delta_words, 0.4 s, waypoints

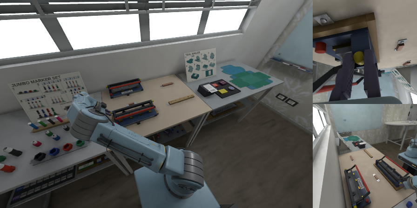R -347 594 489, 47 86 21, -39 0 92, 16. Head -23 46. Camera 670, 0 72 70, 100 0 0

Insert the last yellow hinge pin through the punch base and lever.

R right 10 away 5 tipaway 0 close 7 E500500
